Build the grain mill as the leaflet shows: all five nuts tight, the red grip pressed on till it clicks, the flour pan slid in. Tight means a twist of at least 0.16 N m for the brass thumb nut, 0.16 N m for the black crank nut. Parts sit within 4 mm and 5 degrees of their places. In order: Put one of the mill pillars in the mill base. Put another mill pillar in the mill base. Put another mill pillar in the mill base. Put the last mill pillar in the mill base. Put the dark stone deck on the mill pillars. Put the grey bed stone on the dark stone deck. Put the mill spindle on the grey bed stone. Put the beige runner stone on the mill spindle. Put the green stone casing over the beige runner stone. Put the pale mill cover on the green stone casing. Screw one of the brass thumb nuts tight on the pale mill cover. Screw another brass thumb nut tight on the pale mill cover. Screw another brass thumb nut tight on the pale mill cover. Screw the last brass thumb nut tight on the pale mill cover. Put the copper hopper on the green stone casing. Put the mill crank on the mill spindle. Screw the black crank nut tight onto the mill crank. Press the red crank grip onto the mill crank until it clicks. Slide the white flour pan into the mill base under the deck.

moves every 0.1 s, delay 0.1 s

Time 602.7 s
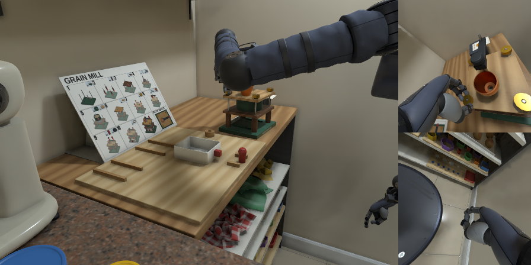C521 R694704498524593472440537571000t532578595i529610621m505540564r490537559l478537554e717577473 L527559525500600500488500401017t520468623i523434625m504440623r490457556l478458551e522525423

L503499501500510499500
L505499501499507499500
L506499500499506500500t493466484i498521493
L507500500500506500500
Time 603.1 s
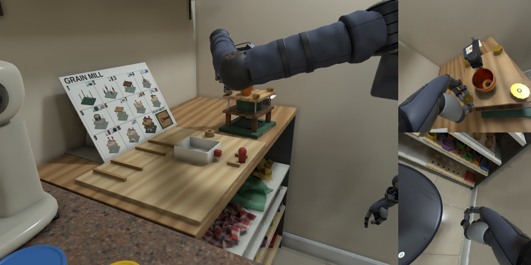C521 R694704498524593472440538571000t532578595i529610621m505540564r490537559l478537554e717577473 L527559525500600500475500403016t522468623i523433625m504441623r490457556l478458551e523525424

Lt492467484m502511494
hold
Lt491467484
hold
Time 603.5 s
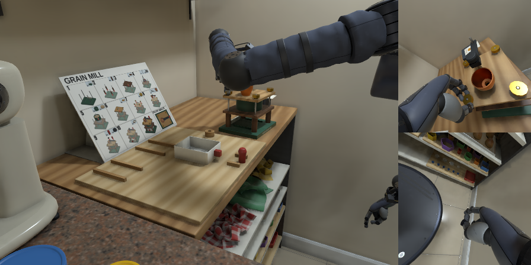C521 R694704498525593472440538571000t532578595i529610621m505540564r490537559l478537554e717577473 L527559525499600501472500404016t521468623i524433625m504440624r490457556l478458551e523525424

L508500500499505499500
L508500500499513499500t490467484
L508500500500515499500e500497506
L509499499e500498504
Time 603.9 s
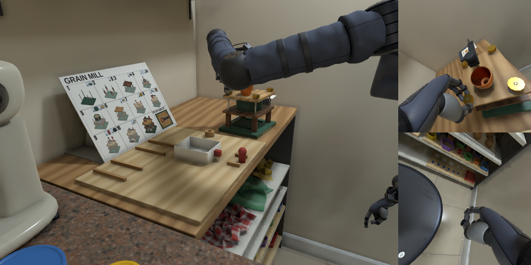C521 R694704498525593472440538571000t532578595i529610621m505540564r490537559l478537554e717577473 L526559525499600500466500406016t519468623i524433625m504440624r490457556l478458551e523525425

Lt514472487i497521493m500513494e500500501
Lt513487495m499512495
L501501493t512492498i498510497m499512496
R499499499 L496503494t510496499i499503499m499511495r500500501
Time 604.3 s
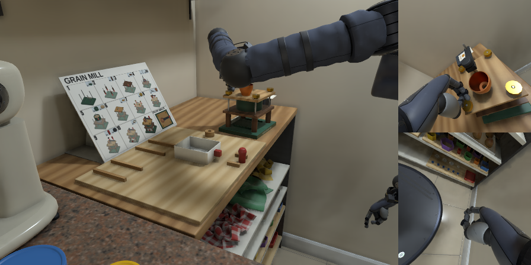C521 R695704498524593471440537571000t532578595i529610621m505540564r490537559l478537554e717577472 L530558526500600501458501409000t508446615i523450621m506441624r490457556l478458551e523524427

Lt506510504i501493502m500503497r500501502l501501503
Lt503526508i502484504m500493500r500502505l501503505
Lt502531509i501481504m500489501r500503508l500502504
Lt502531508i501484503m501489501r500502507
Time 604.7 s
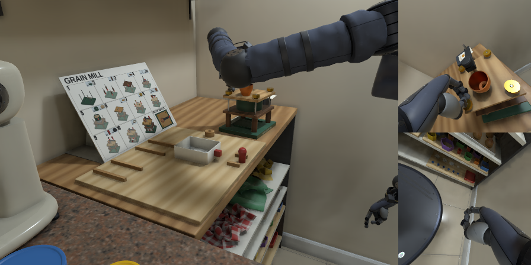C521 R694704498524593471440537571000t532578595i529610621m505540564r490537559l478537554e717577472 L529557525500600502458502409000t514452618i524440624m506437624r490458559l479460555e523524426

L498507497498500500500t502531506m500494501l500500502
Lt502530504i500498500r500500502
Lt502530503r500500501
Lt501526502r500500501l500500502
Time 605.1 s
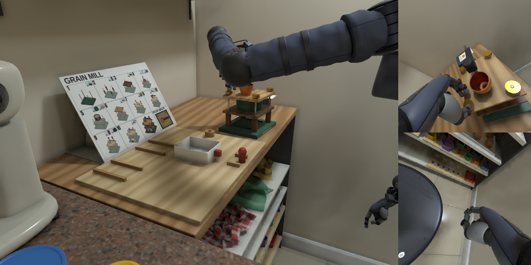C521 R694704498524593471440537571000t532578595i529610621m505540564r490537559l478537554e717577473 L529557525500600501458500409035t516479624i524429626m506428626r490460565l478461557e523523427

Lt499498500
Lt499488500
L502499500t499486500l501500501
hold
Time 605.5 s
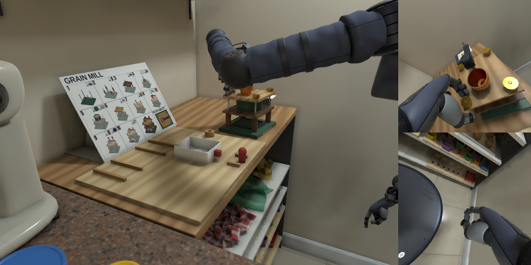C521 R694704498524593472440537571000t532578595i529610621m505540564r490537559l478537554e717577472 L529559524500600500458500409040t516483625i524429625m506428626r490460566l478461559e523524426

hold
hold
hold
hold
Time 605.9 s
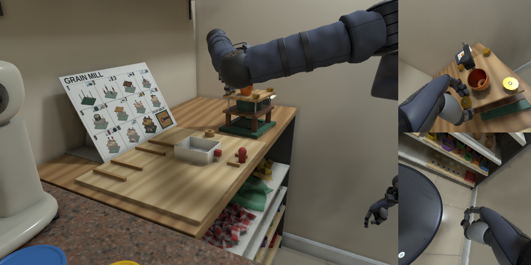C521 R694704498524593471440537571000t532578595i529610621m505540564r490537559l478537554e717577472 L529559524500600500458500409035t515479625i524429625m506428626r490460566l479461559e523524426

hold
L500495500
L500488500
L501476500
L502464499500501501500
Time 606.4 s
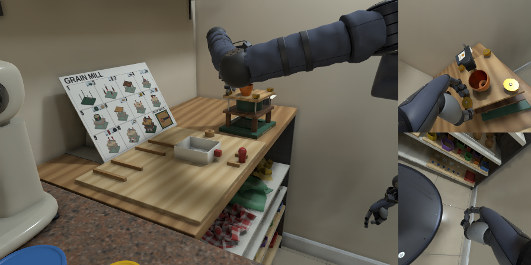C521 R694704498524593471440537571000t532578595i529610621m505540564r490537559l478537554e717577472 L529556524500600500458500409035t515478625i524429625m506428626r490460566l479461559e523523427

L507456498500504502500t500499500m500501500
L514455496501506502500
L525463495502509503500t500498500i500502500m500502500
L538477494502513504500i500501500m500501500e499490503
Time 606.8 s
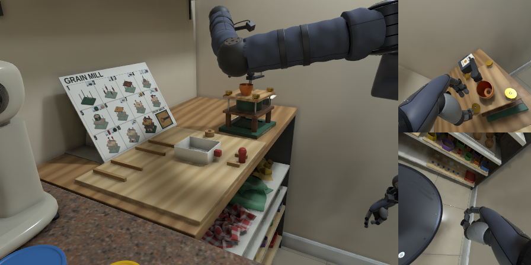C521 R694704498524593471440537571000t532578595i529610621m505540564r490537559l478537554e717577472 L532539524498600501454500411034t515478625i524429625m506429626r490460566l479461559e521516429

L547489499503514504500
L549498506503514504500
L548502514504514505500
L546505521504514505500
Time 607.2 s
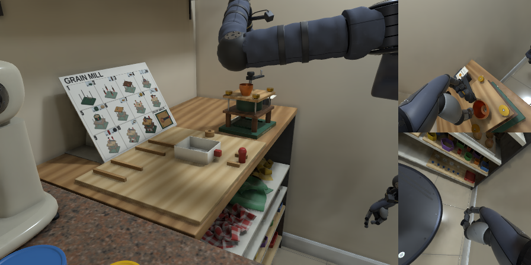C521 R694704498524593472440537571000t532578595i529610621m505540564r490537559l478537554e717577472 L547532523493600506439500421032t515477625i524430625m506430626r490460566l479461559e522514432

L541512522504514504500
L533522521504514503500
L523532516504512502500
L512539509503508501500e506518503
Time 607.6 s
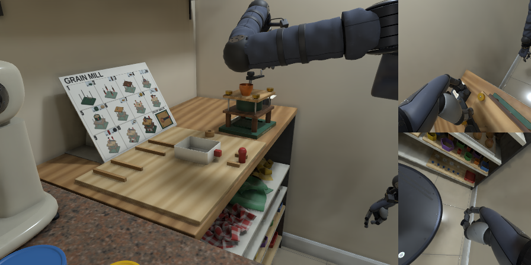C521 R694704498524593471440537571000t532578595i529610621m505540564r490537559l478537554e717577472 L568538533488598514422499437032t515477625i524430625m506430626r490460566l479461559e527517444

L505536503502505501500
L501526501
L500517500501501500500
L500513500
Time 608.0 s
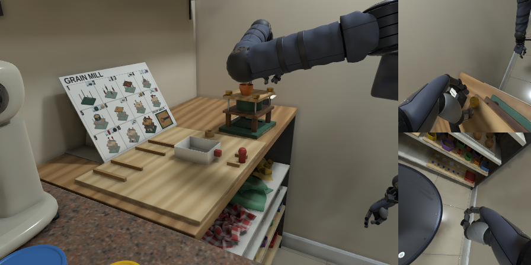C521 R694704498524593472440537571000t532578595i529610621m505540564r490537559l478537554e717577472 L571552536487597518417500444032t515477625i524430625m506430626r490460566l479461559e529524445

L500512500
L500511500
L500509499
hold
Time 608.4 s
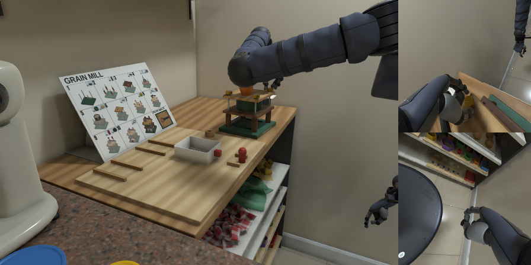C521 R694704498524593471440537571000t532578595i529610621m505540564r490537559l478537554e717577472 L571558536488597519417500445032t515477625i524430625m506430626r490460566l479461559e530527444

hold
Lt500496500i500504500m500505500
Lt500491500i500508500m500508500
Lt500492498i499504499m500504498r500500499
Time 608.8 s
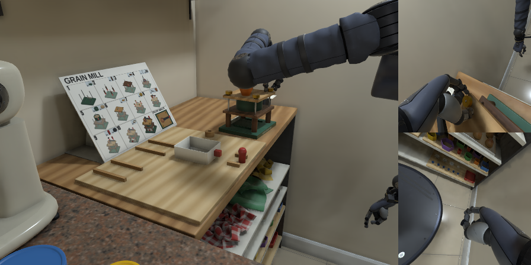C521 R694704498524593471440537571000t532578595i529610621m505540564r490537559l478537554e717577472 L571559536488597519417500445030t516476625i524431625m506431626r490460566l479461559e530528443

Lt499500500i500503500m500503500r500499500
Lt500493498i499504499m500504499
Lt501481495i499511498m500510497r500500498l500500498
Lt503470489i498515495m500514494r500500497
Lt503468487i498515494m500514493l501500497
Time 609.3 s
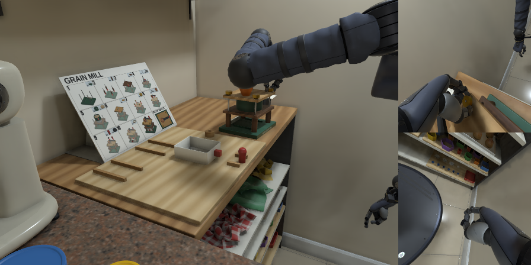C521 R694704498524593472440537571000t532578595i529610621m505540564r490537559l478537554e717577472 L571559536488597519417500445021t515472624i524436625m506436625r490459566l479461559e530528443

Li498515494m499515493r500500497
Lr500500497l501499498
Ll500500498
Li497515495r500500497l500500498
Lt500477492i497512496m500512495l500500498
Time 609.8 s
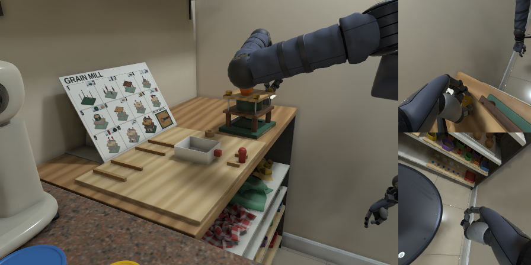C521 R694704498524593472440537571000t532578595i529610621m505540564r490537559l478537554e717577472 L571559536488597519417500445018t517470624i525437625m505437625r490460561l479460555e530528443

Lt500479493i498511497m500511496r500499497l500499498
Lr500499497l500499498
L500500501500502500500l500499498
L500500501500507500500
L499500501500512500500r499499499l500499499
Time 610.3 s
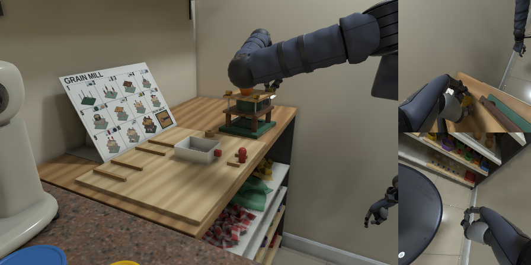C521 R694704498524593472440537571000t532578595i529610621m505540564r490537559l478537554e717577472 L571559536488597519417500445019t516471624i524437625m506437625r490459558l479460552e530528443

L500500501500515500500t500476491i498512496m500511495
L500500500500516500500t500473490i497514495m500512494
L500500500500516500500t500470488i497516494m500513494r500499499
L500500499500515500500t501470488i497517494
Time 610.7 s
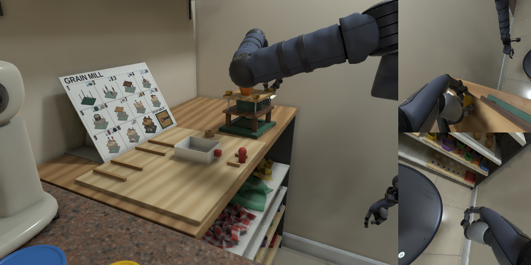C521 R694704498524593471440537571000t532578595i529610621m505540564r490537559l478537554e717577472 L571559536492597521407500464018t516470624i524436626m506438625r490458556l478458551e531528446

L501499498500511500500
L501499497500508500500m500511495
L501500495500507500500
L501500494499506500500
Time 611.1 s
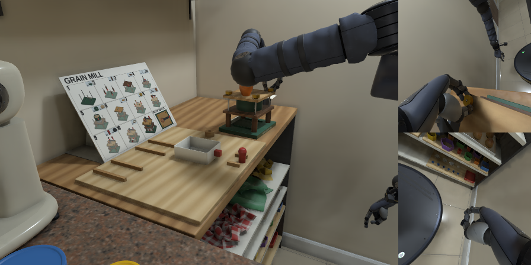C521 R694704498524593471440538571000t532578595i529610621m505540564r490537559l478537554e717577472 L571559536496597523402501480017t517470624i523435626m506440625r490457556l478458551e532527449

hold
hold
L501499494500509501500
L501499494500515501500t499470488
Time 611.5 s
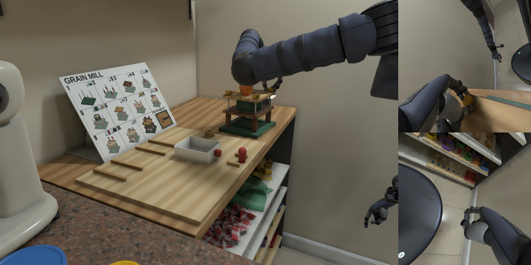C521 R694704499524593471440538571000t532578595i529610621m505540564r490537559l478537554e717577472 L571559536497597523401501485017t517470624i523435626m506440625r490457556l478458551e533527450

L501500495499511500500
L501499495499505500500
hold
Lt498471488m500510495
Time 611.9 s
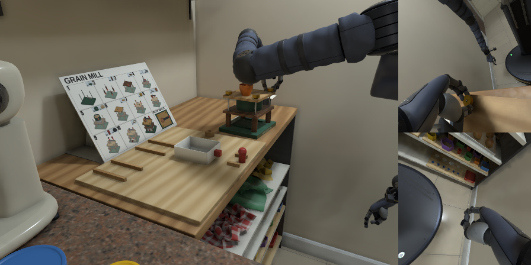C521 R694704499524593471440538571000t532578595i529610621m505540564r490537559l478537554e717577472 L571559536500597523400500499017t517470624i523435626m506440625r490457556l478458551e534526453

Lt498478492i499514496m500507497
L501500496t499492498i500505499m500502499
L500500498t500501500i500499500m500499500
Lt500502500i500498500m500498500
Lt500503500i499497500m500497500
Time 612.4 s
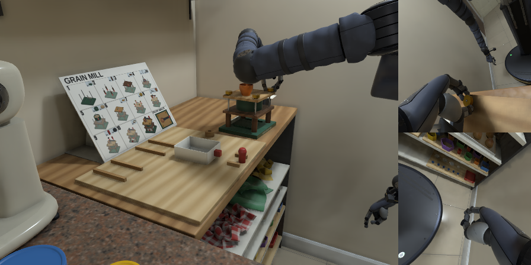C521 R694704498524593471440537571000t532578595i529610621m505540564r490537559l478537554e717577472 L571559536500597523400500499021t518472624i523434626m506438625r490457556l478458551e535526453

L500500499500498500500t500503500i500496500m500496500
L500499499500494500500t499504500m500493500r500500503l500500503
L500498499500490500500t498503500m501493500r500501504l500501503
L500498499500487500500i500500499m501496500r500502507l501502506e493498490
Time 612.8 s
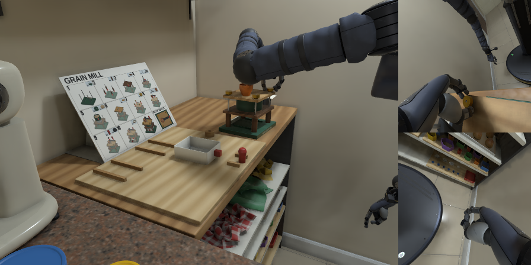C521 R694704498524593471440537571000t532578595i529610621m505540564r490537559l478537554e717577472 L571559536498597523400500493030t517476624i523430626m506432625r490458557l478458552e534527452

L501497499500486500500t499500500r500501504
L501496499500486500500t499500500r500500504l500500503
L501492499500489500500r500500502l500500502
L500488499500492500500r500500502l500500502
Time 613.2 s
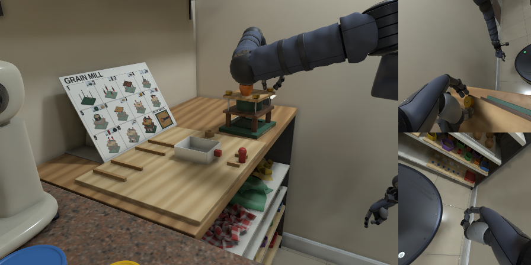C521 R694704498524593472440537571000t532578595i529610621m505540564r490537559l478537554e717577472 L571557535494597521404500473032t515477624i523430625m507430625r490459563l478460557e532526448

L500485500r500500502
L500486500r500500502
L500492500r500501501l500501501
hold
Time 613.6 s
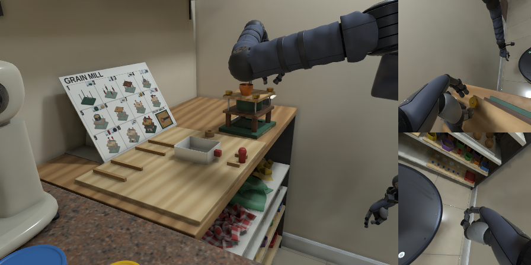C521 R694704498524593472440537571000t532578595i529610621m505540564r490537559l478537554e717577472 L571551535493597521405500469032t515477624i523430625m507430625r490459566l478460559e530524448

hold
L500491500500499500500
L500482497500496500500i500499500m500499500
L498478484499491499500
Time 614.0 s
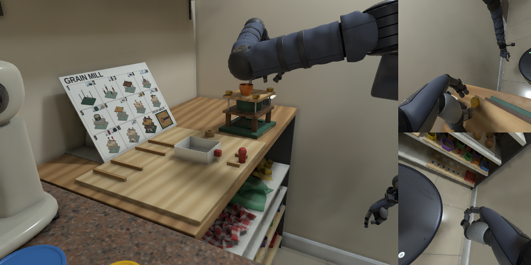C521 R694704498524593471440537571000t532578595i529610621m505540564r490537559l478537554e717577472 L571549535493597521405500467032t515477624i523430625m507430625r490460566l478461560e530523448

L495482468497487499500t500502500i500498500m500498500
L492491457497486498500
L490501451497486498500t500502500i500498500
L488508450497486498500m500499500e486501446
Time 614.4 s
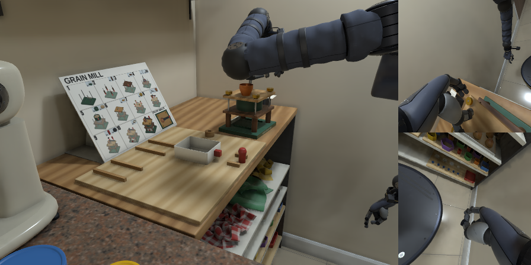C521 R694704498524593471440537571000t532578595i529610621m505540564r490537559l478537554e717577472 L569543523491598517412500453035t515478624i523429625m507428625r490460566l478461560e525521437

L487511451497486498500t500501500e489499442
L486512452497486498500t500501500
L484512452497485498500
L481513453497485498500
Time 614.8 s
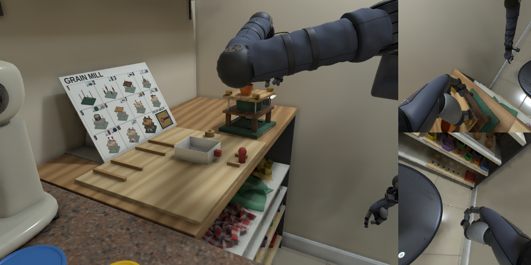C521 R694704498524593471440537571000t532578595i529610621m505540564r490537559l478537554e717577473 L563548499491599511426500433037t515479624i523427625m507427625r490460566l478461560e520521412

L479514454498486497500
L478514455498486497500
L477514456497485498500
L475513457498485498500
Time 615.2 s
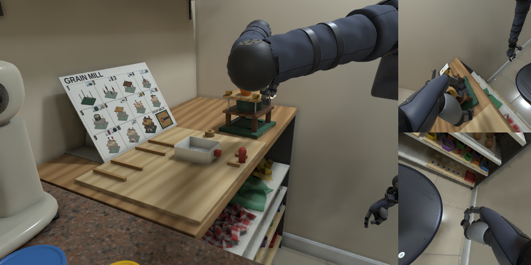C521 R694704498524593472440537571000t532578595i529610621m505540564r490537559l478537554e717577473 L554554479493600506443500418037t515479624i523427625m507427625r490460566l478461560e523516384

L474513457498486497500
L471513458498486497500
L470513460499486497500
L470519463499487497500
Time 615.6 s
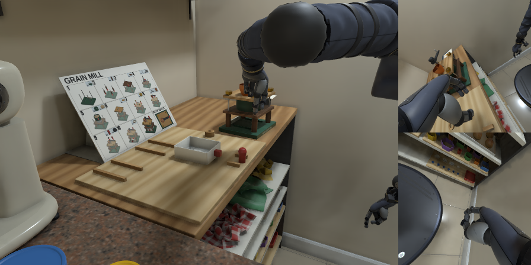C521 R694704498524593472440537571000t532578595i529610621m505540564r490537559l478537554e717577473 L542559460496600502462500407037t515479624i523427625m507427625r490460566l478461560e533503361

L472527467499488498500
L480534476499489498500
L487538485499491498500
L493532493499495499500
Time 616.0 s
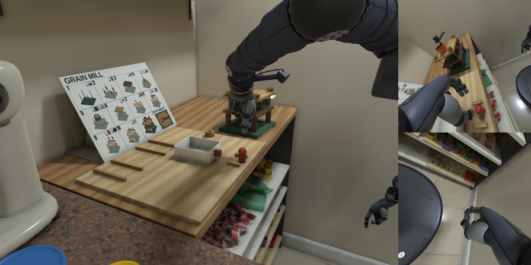C521 R694704498524593472440537571000t532578595i529610621m505540564r490537559l478537554e717577473 L533570448499600501478500403037t515479624i523427625m507427625r490460566l478461560e541492353

L498522498500497500500
L500510500
hold
L501500500
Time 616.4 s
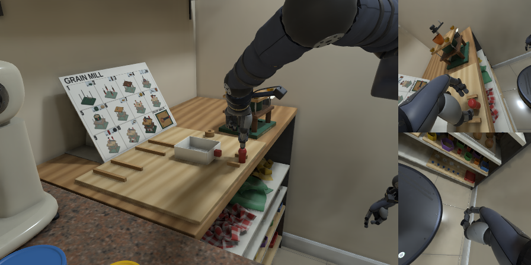C521 R694704498524593472440537571000t532578595i529610621m505540564r490537559l478537554e717577473 L531580446500600500483500401037t515479624i523427625m507427625r490460566l478461560e539494354

hold
L500501500
L500506500
L501512501499500500500
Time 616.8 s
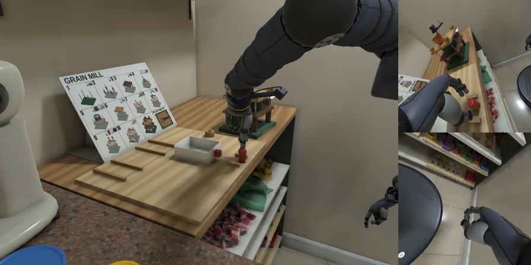C521 R694704498524593472440537571000t532578595i529610621m505540564r490537559l478537554e717577473 L531580446500600500483500401037t515479624i523427625m507427625r490460566l478461560e539495354

L501516501
L500518501
L500516500
L500513500
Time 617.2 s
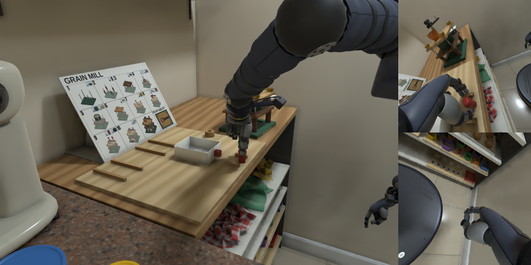C521 R694704498524593472440537571000t532578595i529610621m505540564r490537559l478537554e717577473 L531587446500600500483500401037t515479624i523427625m507427625r490460566l478461560e537498356

L501507500
L501502500
hold
hold
Lt500491500i500507500m500509500
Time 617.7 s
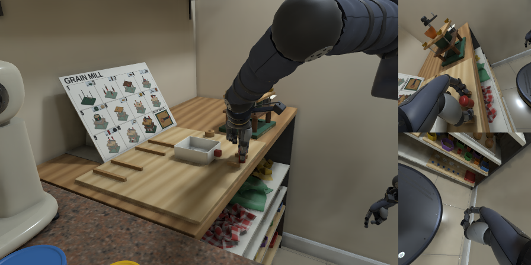C521 R694704498524593472440537571000t532578595i529610621m505540564r490537559l478537554e717577473 L531590446500600499483499401037t515479624i523427625m507427625r490460566l478461560e537500357

Lt500488500i500511500m500512500
Lt500488500i500511500m500512500
Lt500496500i500505500m500506500
Lt500502499i500505500m500501499
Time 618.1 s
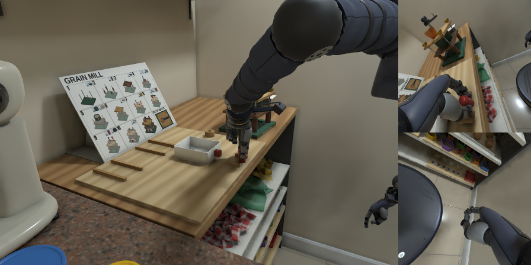C521 R694704498524593472440537571000t532578595i529610621m505540564r490537559l478537554e717577473 L531590446500600499483500401017t515470625i523438625m507437626r490460566l478461560e537500357

Lt500495498i500501499m499504498
Lt501486496i499504498m499506497r500499498l501499498
Lt502479494i499506498m499509497r500500497
Lt502480493i499508497m500510496l501499497
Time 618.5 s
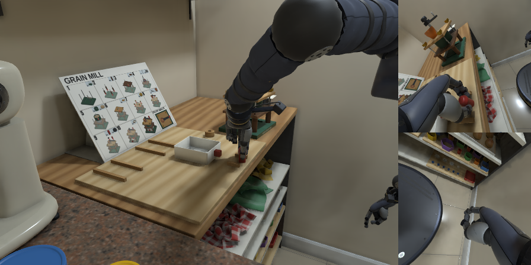C521 R694704498524593472440537571000t532578595i529610621m505540564r490537559l478537554e717577473 L531590446500600499483500401015t515469624i523439625m506438625r490459565l479461559e537500357

Lt501482494r500500497
Li499509497m500511495r500500497l500500498
Ll500500498
Lt500486496i498506498m499510496r500500497l500500498
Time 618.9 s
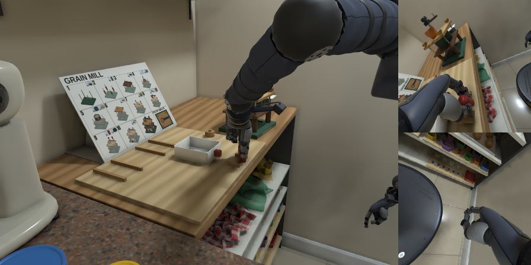C521 R694704498524593472440537571000t532578595i529610621m505540564r490537559l478537554e717577473 L531590446500600499483499401013t516467624i524440624m507438626r490460562l479460556e537500357

Lt500489497i498505499m499508497l500499498
L500497500r500499497l500499498
L500493500l500499498
L500487500t500488496r500499498l500499498
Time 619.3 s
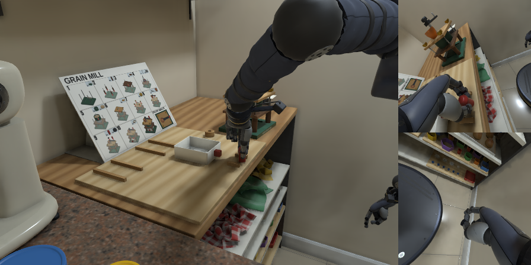C521 R694704498524593472440537571000t532578595i529610621m505540564r490537559l478537554e717577473 L531589446500600500483500401014t516468624i523440625m506438625r490459558l478459553e537499357

L500481500
L500479500
L500480500t499488496r499499499l500500499
L500486500
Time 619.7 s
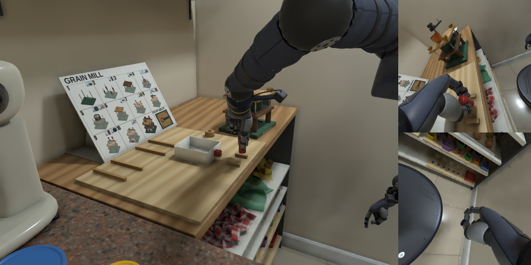C521 R694704498524593472440537571000t532578595i529610621m505540564r490537559l478537554e717577473 L531582446500600500483500401014t516468624i523440625m506438625r490459557l478458552e538496355

L500494500
hold
hold
L501491501500499500500
